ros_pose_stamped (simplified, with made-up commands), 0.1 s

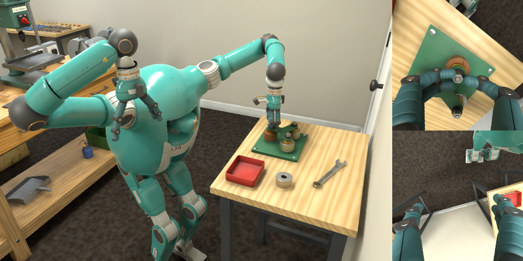R 280 -300 1161, 0 0 -100, 0 100 0, 126, tips 0 -75 146, 12 74 147, -12 74 147. L 378 286 934, -1 1 -100, -71 71 1, 13, tips 0 18 129, 12 -11 131, -12 -11 131. Base. Camera 957 -748 1591, -61 62 -50, 73 68 -5
right_pose: {position: {x: 0.2805, y: -0.2995, z: 1.1610}, orientation: {x: 0.000, y: 1.000, z: 0.001, w: 0.001}}
right_gripper: {position: 0.1261}
right_thumb: {thumb_x: 0.0000, thumb_y: -0.0749, thumb_z: 0.1456}
right_index: {index_x: 0.0115, index_y: 0.0736, index_z: 0.1467}
right_middle: {middle_x: -0.0115, middle_y: 0.0736, middle_z: 0.1467}
left_pose: {position: {x: 0.3780, y: 0.2863, z: 0.9341}, orientation: {x: 0.384, y: -0.923, z: -0.005, w: 0.006}}
left_gripper: {position: 0.0126}
left_thumb: {thumb_x: 0.0000, thumb_y: 0.0185, thumb_z: 0.1292}
left_index: {index_x: 0.0115, index_y: -0.0110, index_z: 0.1307}
left_middle: {middle_x: -0.0115, middle_y: -0.0115, middle_z: 0.1309}
base: {forward: 0.0000, left: 0.0000, turn_left: 0.000}

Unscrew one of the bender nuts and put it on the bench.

left_pose: {position: {x: 0.3779, y: 0.2864, z: 0.9340}, orientation: {x: 0.384, y: -0.923, z: -0.006, w: 0.006}}
left_gripper: {position: 0.0077}
left_thumb: {thumb_x: 0.0000, thumb_y: 0.0149, thumb_z: 0.1282}
left_index: {index_x: 0.0115, index_y: -0.0078, index_z: 0.1292}
left_middle: {middle_x: -0.0115, middle_y: -0.0085, middle_z: 0.1292}
